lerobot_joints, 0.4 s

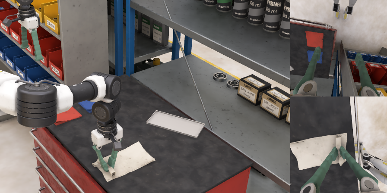R joints 137 75 -130 102 -75 5 28, 429 -579 14, 0 1 -100, -100 4 0, 3. L joints 163 -3 -124 105 -39 43 -158, 433 -1 227, 0 0 -100, 0 100 0, 124. Torso joints 533. Camera -195 -1588 1043, 52 67 -53, 80 -60 2
{"right_j1.pos": 136.6, "right_j2.pos": 74.5, "right_j3.pos": -130.3, "right_j4.pos": 101.7, "right_j5.pos": -75.4, "right_j6.pos": 4.7, "right_j7.pos": 27.5, "right_grip.pos": 3, "left_j1.pos": 162.7, "left_j2.pos": -3.2, "left_j3.pos": -124.0, "left_j4.pos": 104.9, "left_j5.pos": -39.5, "left_j6.pos": 43.2, "left_j7.pos": -158.5, "left_grip.pos": 100, "t1.pos": 533.3}

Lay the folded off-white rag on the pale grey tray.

{"right_j1.pos": 137.3, "right_j2.pos": 74.6, "right_j3.pos": -129.7, "right_j4.pos": 101.8, "right_j5.pos": -76.6, "right_j6.pos": 5.2, "right_j7.pos": 27.5, "right_grip.pos": 4, "left_j1.pos": 162.9, "left_j2.pos": -3.1, "left_j3.pos": -123.9, "left_j4.pos": 105.1, "left_j5.pos": -39.5, "left_j6.pos": 43.2, "left_j7.pos": -158.5, "left_grip.pos": 100, "t1.pos": 533.1}
